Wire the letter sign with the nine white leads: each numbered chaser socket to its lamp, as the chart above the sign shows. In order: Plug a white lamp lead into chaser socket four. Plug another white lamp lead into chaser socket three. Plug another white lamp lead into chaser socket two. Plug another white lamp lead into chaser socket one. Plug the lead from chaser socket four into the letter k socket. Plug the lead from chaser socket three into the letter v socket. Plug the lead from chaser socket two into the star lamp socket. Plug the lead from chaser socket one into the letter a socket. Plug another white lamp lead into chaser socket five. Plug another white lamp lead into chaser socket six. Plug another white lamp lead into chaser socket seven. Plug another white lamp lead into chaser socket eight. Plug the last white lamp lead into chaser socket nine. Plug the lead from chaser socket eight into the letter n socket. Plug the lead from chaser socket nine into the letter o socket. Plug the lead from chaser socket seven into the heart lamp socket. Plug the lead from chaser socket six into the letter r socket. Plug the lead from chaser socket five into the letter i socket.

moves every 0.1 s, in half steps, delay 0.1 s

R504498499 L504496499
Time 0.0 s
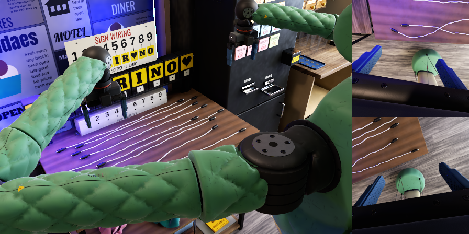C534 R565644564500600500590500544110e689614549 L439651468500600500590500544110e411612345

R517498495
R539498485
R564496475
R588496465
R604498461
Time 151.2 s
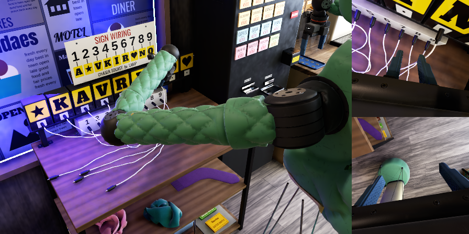C534 R648644587500600500585500553110e770610567 L470690592468590529567500574030e449652458

L459510359499454499500
L462510359499454499500
L461510358499454501500
L461510358499454501500e484496405
L462512359499454499500e486490405
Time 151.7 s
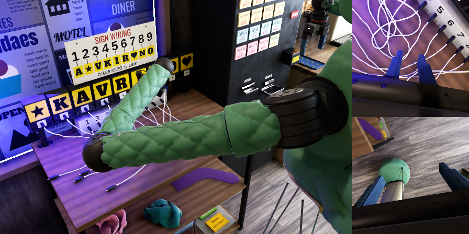C534 R648644587500600500585500553110e770610567 L460693555459590514531500595030e442653430

L461514358499454499500
L461516358499454499500
L461518361499456499500
L461522358497456500500
L463524361497456500500e504468400
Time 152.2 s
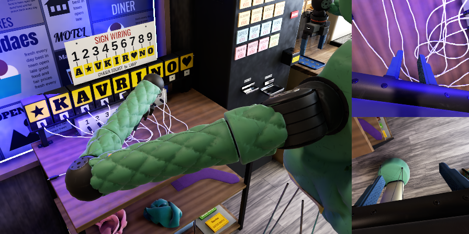C534 R648644587500600500585500553110e770610567 L449697517458591496490499599030e439649400

L463524361500454500500e506458400
L462526362500456500500
L466532369499458499500
L467540376499460499500
L474548398500468500500
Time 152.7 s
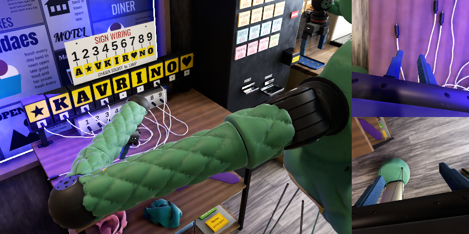C534 R647644587500600500585500553110e770610567 L439705481463591480451500587030e442638371

L486550442500482500500
L496542479
L500524494500498500500
hold
hold
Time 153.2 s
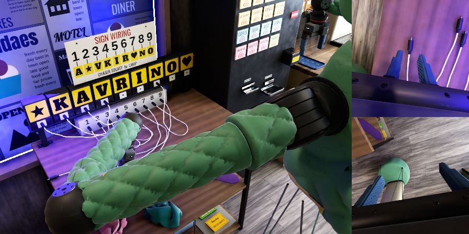C534 R647644588500600500585500553110e770611567 L436716470466591475441500581030e444634362

hold
hold
hold
L501496501
L503496503
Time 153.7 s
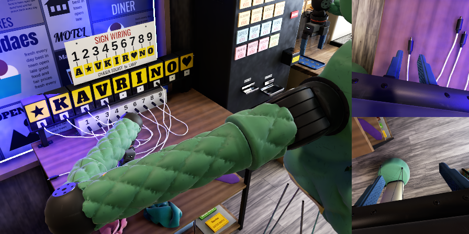C534 R647644587500600500585500553110e770610567 L436715470466591475441500581030e444634362

hold
hold
hold
L493514493500496500500
L486534488500492500500
L482548484499490501500
